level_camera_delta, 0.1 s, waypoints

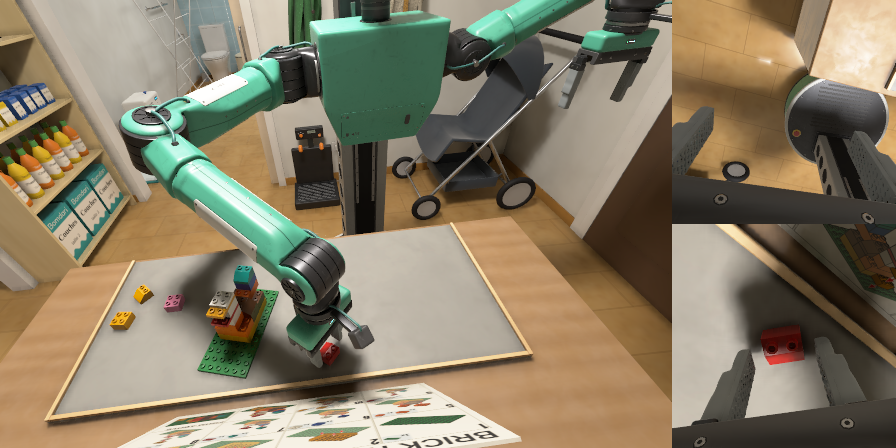R -52 528 282, 1 100 0, -59 1 -81, 50. L 516 247 655, 0 100 0, -99 0 -17, 110. Base. Camera 567, -4 65 76, 100 7 0

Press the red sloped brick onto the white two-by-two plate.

R499506500500500500499 L500500500 B500500500
